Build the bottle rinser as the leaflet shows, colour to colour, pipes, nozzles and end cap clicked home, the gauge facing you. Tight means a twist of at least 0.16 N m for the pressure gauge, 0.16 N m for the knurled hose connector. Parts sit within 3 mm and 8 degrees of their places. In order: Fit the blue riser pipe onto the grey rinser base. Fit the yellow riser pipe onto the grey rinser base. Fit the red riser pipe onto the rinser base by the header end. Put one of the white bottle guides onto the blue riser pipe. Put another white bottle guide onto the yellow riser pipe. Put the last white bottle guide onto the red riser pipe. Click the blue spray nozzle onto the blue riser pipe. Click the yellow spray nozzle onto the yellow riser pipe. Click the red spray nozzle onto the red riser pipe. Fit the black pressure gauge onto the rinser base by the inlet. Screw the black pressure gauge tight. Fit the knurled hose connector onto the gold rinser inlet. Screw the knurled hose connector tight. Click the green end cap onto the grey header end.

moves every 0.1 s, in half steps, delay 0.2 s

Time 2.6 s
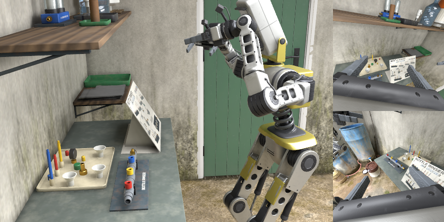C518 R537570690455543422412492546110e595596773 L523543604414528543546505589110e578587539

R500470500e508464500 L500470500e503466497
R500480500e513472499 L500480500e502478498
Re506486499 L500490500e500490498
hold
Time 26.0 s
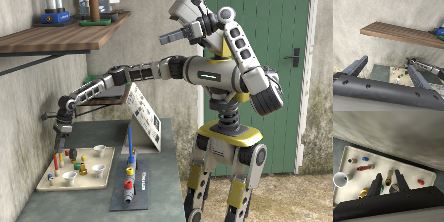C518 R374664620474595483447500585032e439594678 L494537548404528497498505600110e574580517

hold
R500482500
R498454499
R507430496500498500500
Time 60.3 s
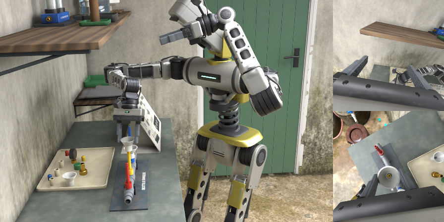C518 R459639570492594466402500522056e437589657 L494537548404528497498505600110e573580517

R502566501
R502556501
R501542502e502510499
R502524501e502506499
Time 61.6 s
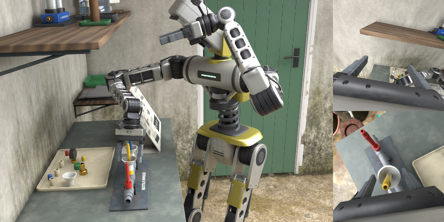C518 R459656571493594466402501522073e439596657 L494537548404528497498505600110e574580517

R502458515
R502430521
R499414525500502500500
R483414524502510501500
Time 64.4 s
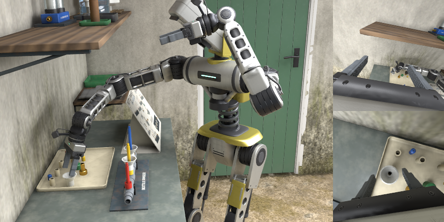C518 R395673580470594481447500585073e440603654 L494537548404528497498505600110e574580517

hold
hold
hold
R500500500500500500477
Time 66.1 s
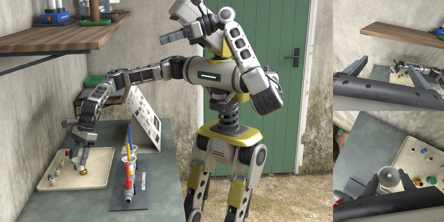C518 R413652570476594475428500570055e438593654 L494537548404528497498505600110e574580517

R582446455501468498500
R583448455500470500500
R584450453498470499500
R584452453498470499500
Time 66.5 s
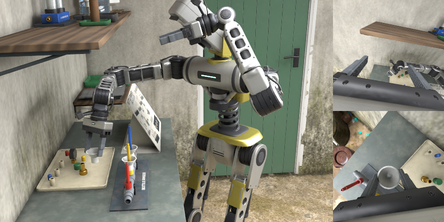C518 R431640560483594471414500551055e439588647 L494537548404528497498505600110e574580517

R584456453498474499500e513474454
R586462454498476499500
R576480459498480501500
R554508472498486501500
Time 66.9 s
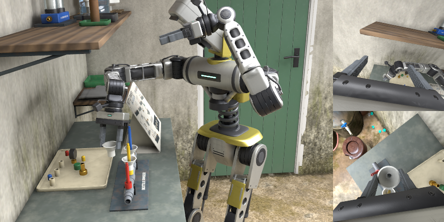C518 R450630550489594467405500532055e442584637 L494537548404528497498505600110e574580517

R530522483500492500500
hold
R502502499
hold
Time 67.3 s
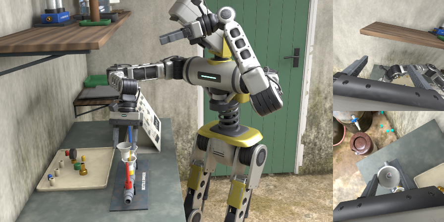C518 R460631544492594466403500522055e445585632 L494537548404528497498505600110e573580517

hold
R498514499
R498530499
R499538502
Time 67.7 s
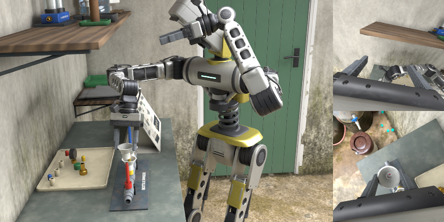C518 R460632544492594465403500523055e444585633 L494537548404528497498505600110e574580517

R499540502
R500548500
R500558500
R500562500
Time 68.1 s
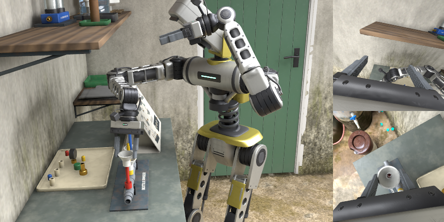C518 R460641544492594466403500523055e445590633 L494537548404528497498505600110e574580517

R499562502
R500550500
R500532500
R500516500
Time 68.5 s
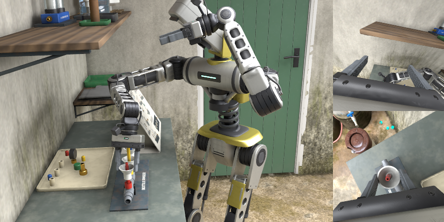C518 R460654544492593465403500523055e445596633 L494537548404528497498505600110e574580517

hold
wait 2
R501502502500500500516
hold
hold
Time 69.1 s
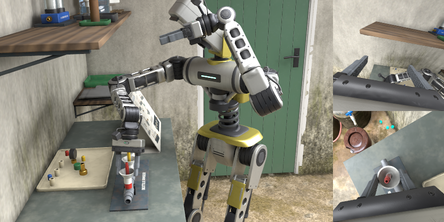C518 R460656544492593465403500523055e446597633 L494537548404528497498505600110e574580517

hold
R499498498
hold
hold
hold
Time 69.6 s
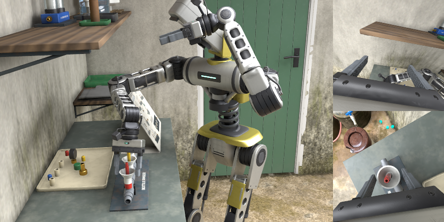C518 R460656544492593465403500523071e446597633 L494537548404528497498505600110e574580517

Re498484499
Re497464495
Re498452493
Re501454490
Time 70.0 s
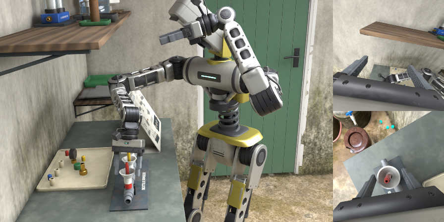C518 R460656544492593465403500523071e445593632 L494537548404528497498505600110e574580517

R500498500e503452490 Le500500500
Re505450489 Le500500500
Re508452488
hold
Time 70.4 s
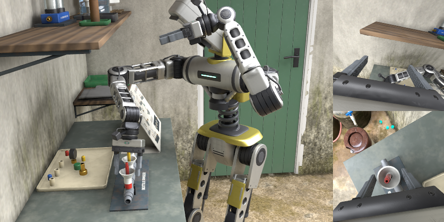C518 R460656544492593465403500523071e446583630 L494537548404528497498505600110e574580517

Re503486497
hold
hold
hold
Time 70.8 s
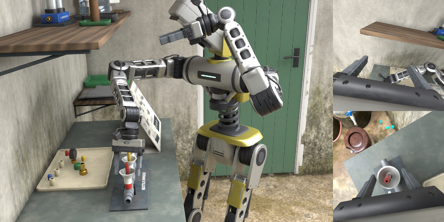C518 R460656544492593465403500523071e447578629 L494537548404528497498505600110e574580517

R501472511
R500442523
R485428537500504500500
R465436550500510500500
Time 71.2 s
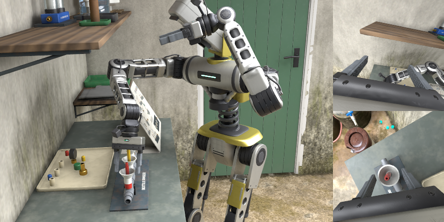C518 R460650547492593465403500523071e445575632 L494537548404528497498505600110e574580517

R437460555500514500500
R416486555500518500500
R406504554502522501500e484500558
R404510552501522502500e488502551
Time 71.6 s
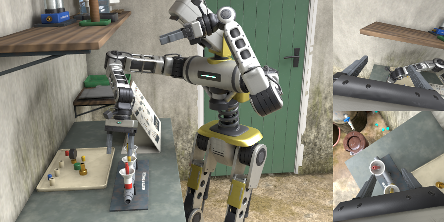C518 R447640558488593466405500532071e441571645 L494537548404528497498505600110e574580517

R405514548499524502500e490508543
R403520547499526502500e491514539
R401524547499526504500e493514538
R403524547497526503500e494518529
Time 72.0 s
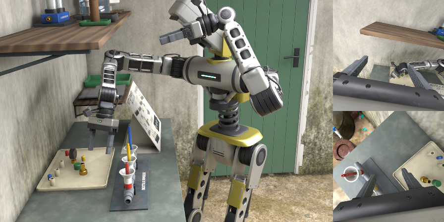C518 R427643569481593469413499549071e438572655 L494537548404528497498505600110e574580517

R404524545497528503500e495518524
R404526544497528503500e497516518
R405530542497526503500
R405532542497524503500
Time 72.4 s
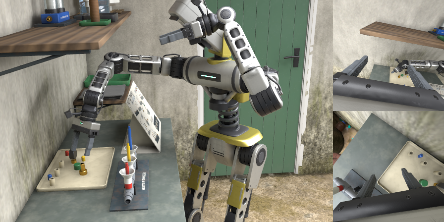C518 R405649579473592471425499566071e437576661 L494537548404528497498505600110e574580517

R406534540495524503500
R406536538495522505500
R409544534496520505500
R418550531497518503500
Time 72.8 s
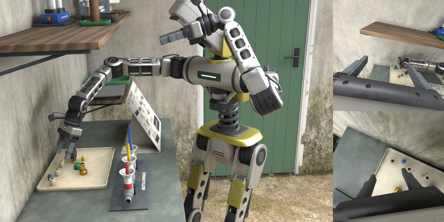C518 R385657588466591474438499578071e437582661 L494537548404528497498505600110e574580517

R442552521497514503500
R466548511497508503500
R487530502
hold
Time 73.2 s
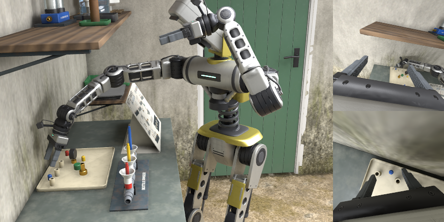C518 R371667593462589476446500584071e438591655 L494537548404528497498505600110e574580517

hold
hold
R500500500500500500463
hold
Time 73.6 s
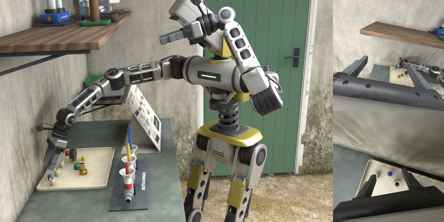C518 R371669593462589476446500584071e438592655 L494537548404528497498505600110e574580517

hold
hold
R500506500
R499528498
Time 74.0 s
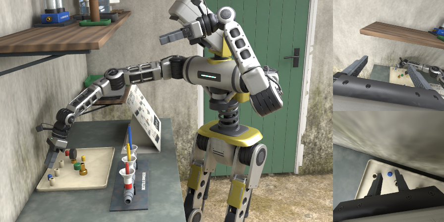C518 R371669593462589476446500584034e438592655 L494537548404528497498505600110e574580517

R499552498
R499558498500502500500
R500546500
R500524500
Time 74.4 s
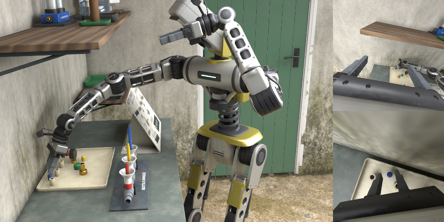C518 R371678593462589476447500585034e440599650 L494537548404528497498505600110e574580517

hold
hold
R501500498
hold
R500500500500500500466
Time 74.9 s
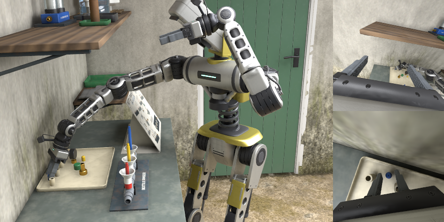C518 R371681593462589476447500585034e441601649 L494537548404528497498505600110e574580517

hold
hold
hold
R502496501
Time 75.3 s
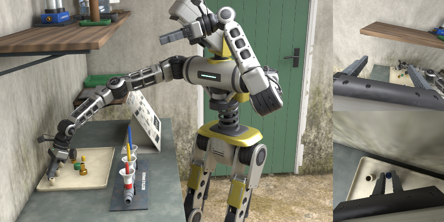C518 R371681592462589476447500585016e441601649 L494537548404528497498505600110e574580517

R504470499502496501500
R511442499502492499500
R535424502503484497500
R561420505505474495500e483430568
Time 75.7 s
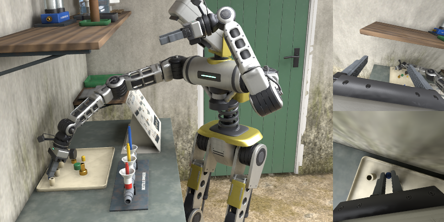C518 R371677592462589476445499584016e439596652 L494537548404528497498505600110e574580517

R577424505505468495500e490432570
R584432503504464495500
R584438503504462495500
R582442503504462493500
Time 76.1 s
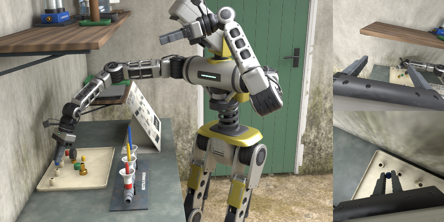C518 R385660593469591472430498571016e437582668 L494537548404528497498505600110e574580517

R580444502504462495500
R580448504503462497500
R578450503501462496500
R578450503499460496500
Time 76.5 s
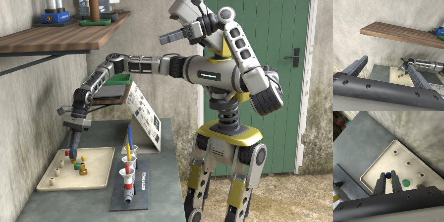C518 R403647594480592467413499549016e438577678 L494537548404528497498505600110e574580517

R578450503499460496500
R580450504499462498500
R582450503498462499500
R584448503496462499500
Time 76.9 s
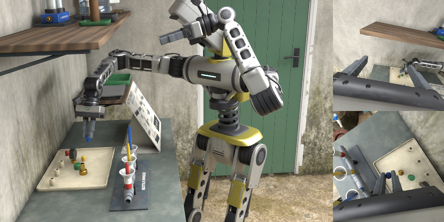C518 R419636595492592463402500522016e440575686 L494537548404528497498505600110e574580517

R588448504495462496500
R592448505494462498500
R596452505494464498500e508486517
R596460506494468498500
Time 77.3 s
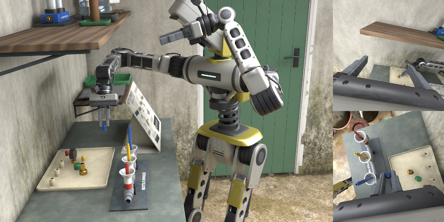C518 R438625596503591459400501494016e442574691 L494537548404528497498505600110e574580517

R577484505494476498500
R553510503496484499500
R527514501498490499500
R508506500
